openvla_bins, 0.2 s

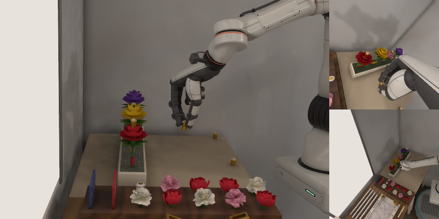R 60 32 1322, -4 97 24, -64 -21 74, 9, tips 21 50 177, 34 79 178, 9 82 178, -14 58 87, -30 57 79. Base. Camera 553, 5 -97 -24

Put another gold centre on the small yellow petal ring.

102 103 137 126 143 132 0 128 128 128 128 128 128 128 128 128 128 128 128 128 128 128 128 128 128
